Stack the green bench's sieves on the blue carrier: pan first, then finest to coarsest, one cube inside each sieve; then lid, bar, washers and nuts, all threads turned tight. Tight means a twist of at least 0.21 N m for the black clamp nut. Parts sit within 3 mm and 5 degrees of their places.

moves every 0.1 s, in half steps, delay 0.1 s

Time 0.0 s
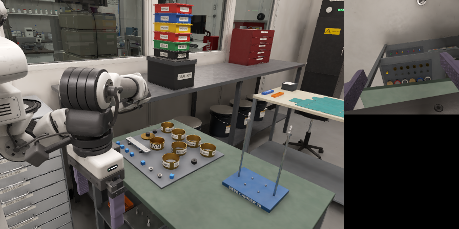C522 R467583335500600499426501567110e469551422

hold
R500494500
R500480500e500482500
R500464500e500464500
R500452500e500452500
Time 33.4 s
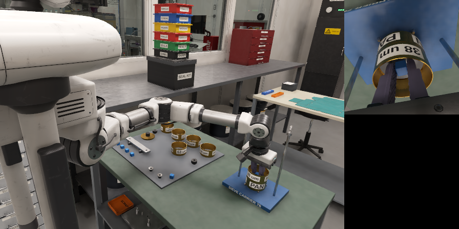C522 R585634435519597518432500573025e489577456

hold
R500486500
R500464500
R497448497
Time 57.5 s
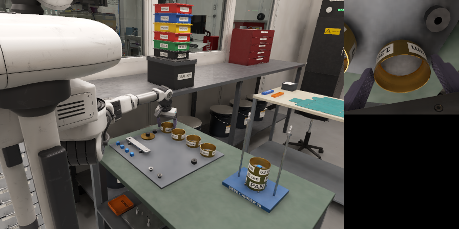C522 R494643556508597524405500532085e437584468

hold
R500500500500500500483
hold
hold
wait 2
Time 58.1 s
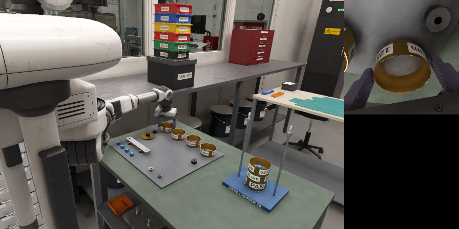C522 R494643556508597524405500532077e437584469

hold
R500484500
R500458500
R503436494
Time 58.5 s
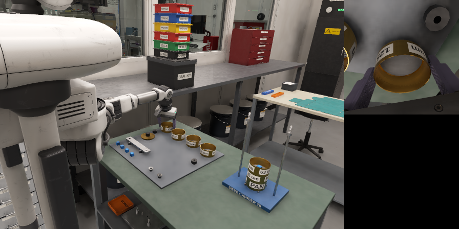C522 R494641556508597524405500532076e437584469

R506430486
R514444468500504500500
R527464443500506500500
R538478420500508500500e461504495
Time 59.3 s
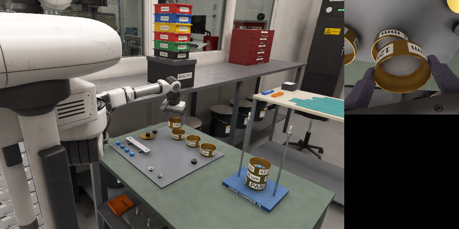C522 R507625532510597524408500539076e427578468

R551484392500512500500
R552484394499510501500e506504500
R552486394499510501500e515504502
R554486395497512500500
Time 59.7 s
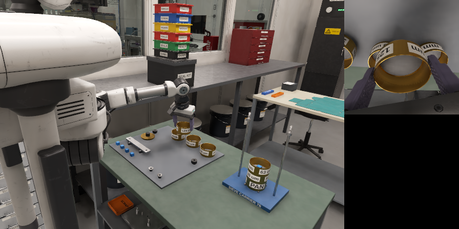C522 R518622511512597523411500546076e426577468

R552486394499512499500
R551484395500510500500
R551484395500510500500
R552484396499512501500
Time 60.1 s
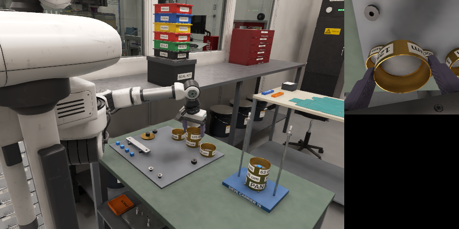C522 R529618489514596523415500553076e431576468

R551486395499512501500e552494504
R551484395500510500500e556494503
R551484395500510500500e562494500
R552482396500512500500
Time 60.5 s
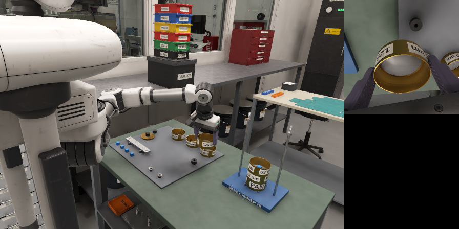C522 R540615467515597521419500559076e441574469

R551486395499512499500
R552484396499510499500
R553484398500510500500
R562484404500512500500e595488477
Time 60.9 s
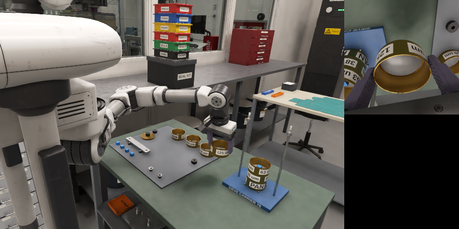C522 R551612446517597520424500565076e456571468

R575482413500512500500
R586484431499510499500
R592484452499510499500
R587488483
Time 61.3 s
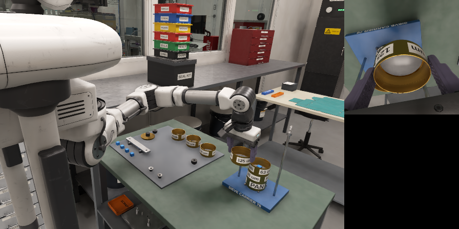C522 R567609429518597518430500571076e476568462

R579492515501504499500
R563498534
R548504538
R531510529
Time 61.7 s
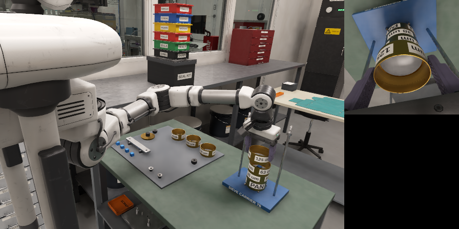C522 R582608432518597518432500573076e488566456

R516518515
R504516507
R500508503
hold
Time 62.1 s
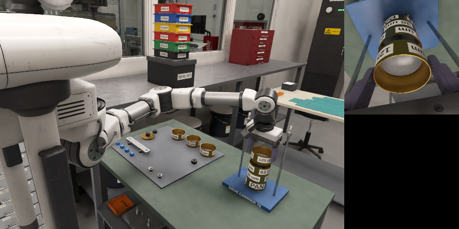C522 R585611435519597518432500573076e490567455

hold
R500502500
R499506501
R499510501
R499512501e497516503
R500512500e499512501
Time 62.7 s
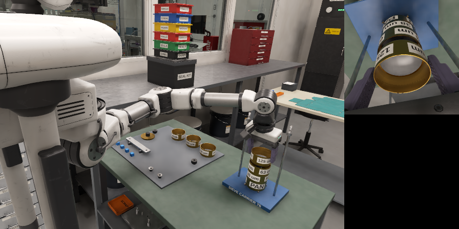C522 R585612435519597518432500573076e490567456

R500510500e499510501
R500510500e500504500
R499508499e499506501
R500506500e500504500
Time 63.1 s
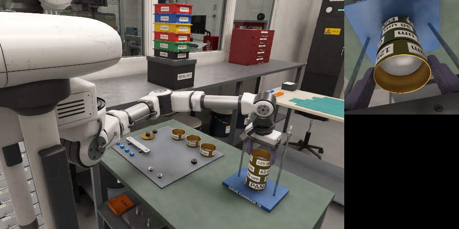C522 R585614435519597518432500573076e490570456

hold
hold
hold
R500502500500500500510
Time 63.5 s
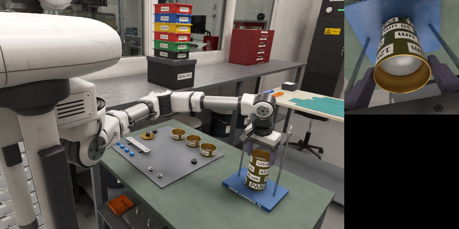C522 R585615435519596518432500573076e490570456

R500504500500500500508
hold
hold
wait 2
R495496494
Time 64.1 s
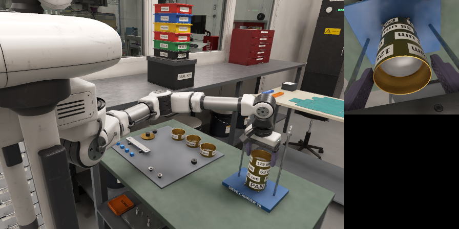C522 R585616435519597518432500573084e490570456

R480490481
R462486467
R444490453
R430498455
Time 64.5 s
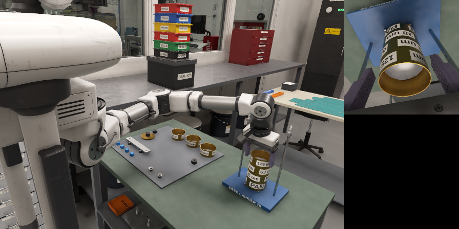C522 R581614431519596518432500573084e488569457

R417506467
R406510488
R398514509e422520533
R395514524
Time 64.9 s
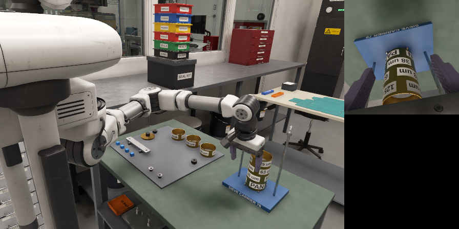C522 R565614424520596518432500573084e478570462

R396516537
R397514544
R401514552e387516515
R404514555500500503500e386524508
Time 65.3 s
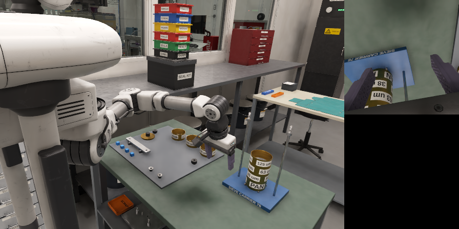C522 R544617431520596518432501573084e456573468

R405514556e380520501
R405514556499498501500e379518491
R405512556499498501500e376516482
R407516555e377520474
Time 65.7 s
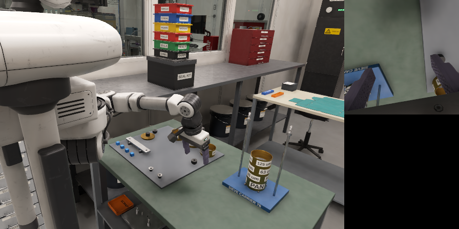C522 R524619442520596518431500573084e431578468

R407514555e379520464
R407514555
R407512555
R408512556
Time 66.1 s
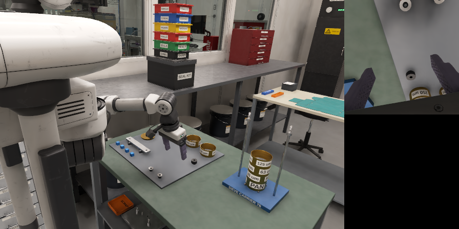C522 R504622454519596518431500573084e405582461

R408512556e404518436
R407514555
R407514555
R406512557499498501500
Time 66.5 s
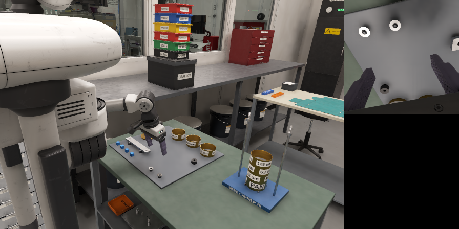C522 R484625465519596518431500573084e384586447

R406512557e438512432
R409514555e445516433
R414516554
R427520547
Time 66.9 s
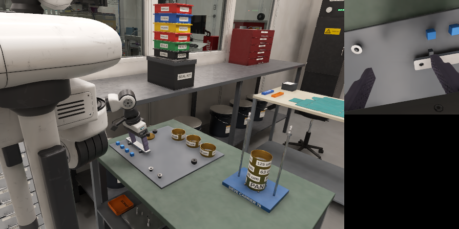C522 R464628476519597517431500572084e371588433

R453524534
R478524520
R492514510
hold
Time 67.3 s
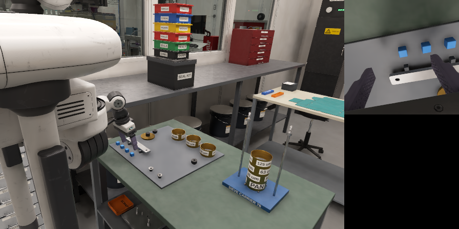C522 R453632484518597517431500572084e367590426

hold
R501508501501502499460
R501518501501504499460
R501522501500504500460
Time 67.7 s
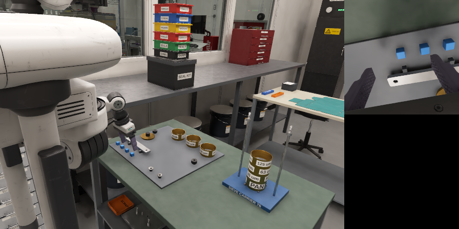C522 R453633484519597518431500572084e367590426

R503520503500504500500
R504520504500504500500
R503522503500504500460
R503520503500502500469
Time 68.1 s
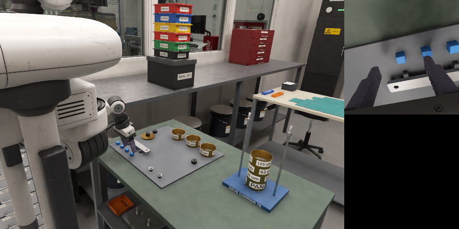C522 R453638485519597517433500575057e367592425

R504520504e507518502
R506520503
R506522503
R503520503
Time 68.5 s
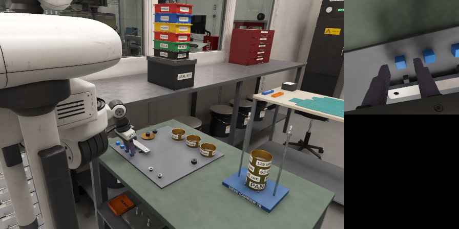C522 R454642486519597517434500575029e368595426

R503518503
R501512501
hold
hold
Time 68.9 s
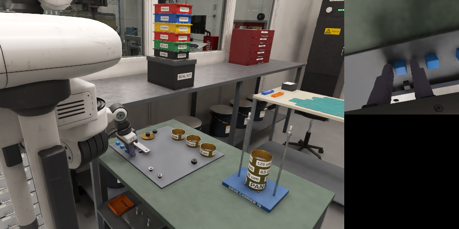C522 R455646486519597517434500575026e369597426

hold
R500500500500500500486
hold
hold
hold
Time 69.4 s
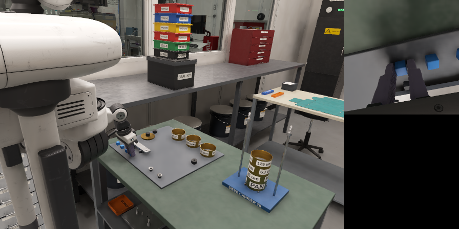C522 R455646486519597517434500575015e369597426

hold
hold
R501486501
R503462500
R509446495
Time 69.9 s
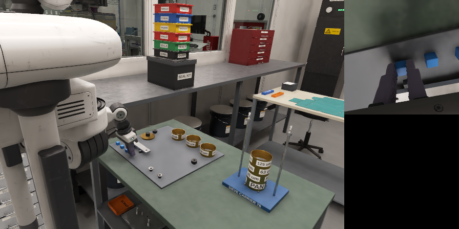C522 R455644486519597517434500575015e369596426

R523446487
R547456474
R571468463e532488547
R589474452e548496559
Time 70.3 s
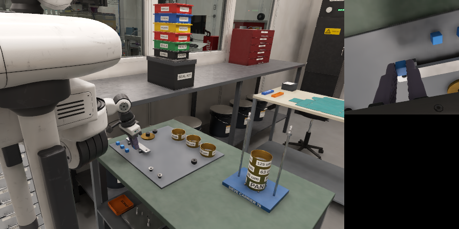C522 R462634482519597517434500575015e370591430

R596474448
R599474448500498500500
R599474448
R597474450e584486569
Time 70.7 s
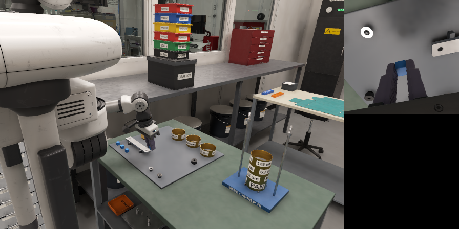C522 R482628472519597517433500574015e382588444

R597474450
R599474448
R599474448500500500500
R596474448
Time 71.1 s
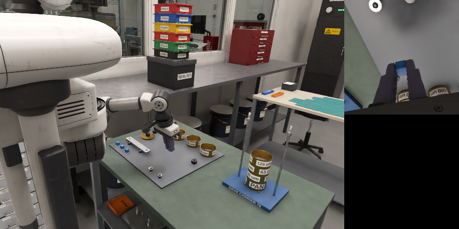C522 R503623462519597517433500574015e401584458

R597474450e614478540
R599472448e620482532
R599472448500498500500
R599474448
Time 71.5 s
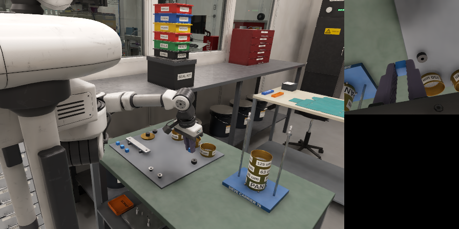C522 R524617451519597517433500574015e425579467

R599472448
R599474448
R599474448500500497500e613480487
R599474448e614480478
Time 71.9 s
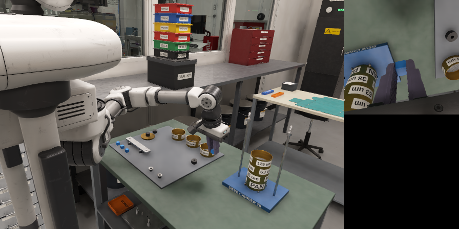C522 R544612441518597517432500574015e451572469

R599472448501500499500e609476472
R599474454e604476466
R598476460e598480460
R592482476500498497500
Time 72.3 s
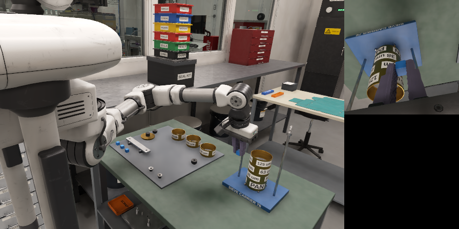C522 R565606431518597517432500573015e474567463

R582494501
R568504525
R555512540
R539524537
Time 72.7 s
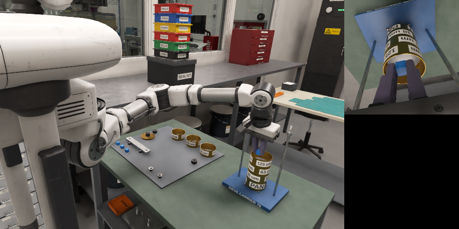C522 R581606431518597517431500573015e488565456

R521538524
R509544510
R501540504
R500530503
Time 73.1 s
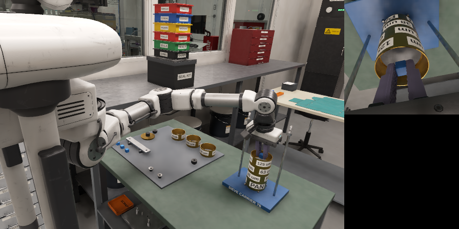C522 R585613436519597518432500573015e490568455

R499522501
R500516500
hold
R500504500
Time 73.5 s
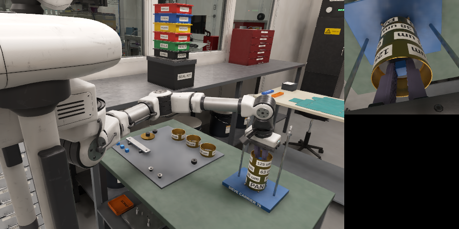C522 R585617436519597518432500573015e490570456

hold
hold
R500500500
hold
hold
hold
R500500500500500500513
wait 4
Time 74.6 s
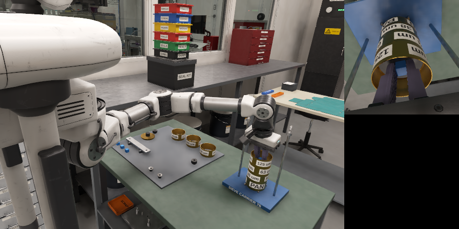C522 R585617436519597518432500573022e490570456

hold
R500492500
R500472500
R499452499
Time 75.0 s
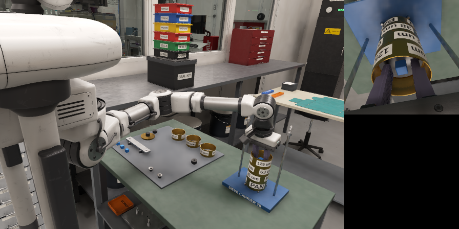C522 R585616436519597518432500573028e490570456

R493448493
R482456484
R465476470
R448492463
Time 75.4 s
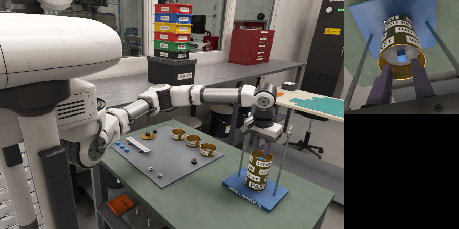C522 R583606433519597518432500573028e489565456

R435504473
R428510495e446514530
R423516529e433520533
R426520559e419522535
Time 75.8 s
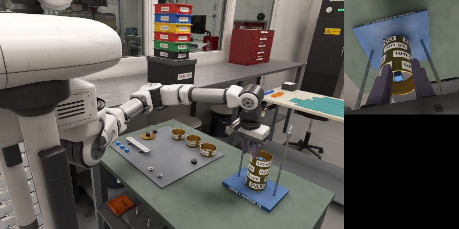C522 R570607429520596518432500573028e481565460

R436522585
R448524598
R459524604
R465522607
